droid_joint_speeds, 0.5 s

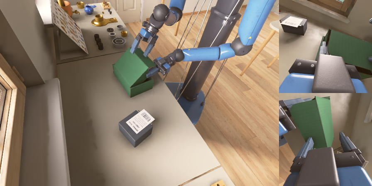R joints -34 2 117 -16 -92 -61, 476 -21 197, 50 1 -87, 87 1 50, 90. L joints -40 -16 92 -87 -44 104, 476 82 118, 98 8 -21, 11 -99 10, 2. Torso joints 722. Base. Camera 857 597 710, -35 -54 -76, -87 50 5

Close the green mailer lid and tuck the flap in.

[0.00, 0.00, 0.00, 0.00, 0.00, 0.00, 0.04, 0.00, 0.00, 0.00, 0.00, 0.00, 0.00, 0.27, 0.000, 0.000, 0.000, 0.000]
